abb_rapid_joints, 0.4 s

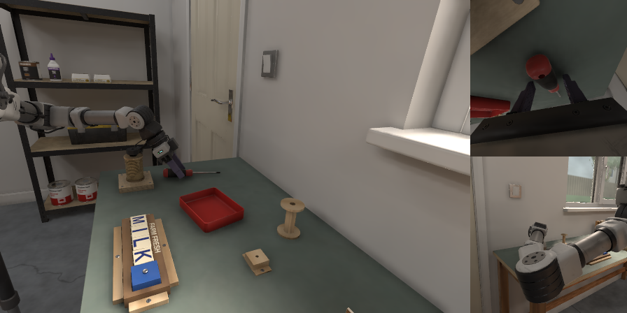R joints -91 73 96 129 120 65 155, 691 117 823, 53 -15 -84, 26 97 -1, 56. Torso joints 613. Base. Camera 527 -677 1170, 40 85 -34, 91 -41 5
MoveAbsJ [-91.0,73.1,96.4,128.6,120.2,65.0,154.8], vmax, fine, tool0;
g_MoveTo 55.8;
Set_torso [613.1];
Set_base [0.0,0.0,0.0];

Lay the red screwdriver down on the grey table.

MoveAbsJ [-89.6,77.2,88.7,130.1,112.7,68.9,153.8], vmax, fine, tool0;
Set_base [0.1,-0.1,0.0];
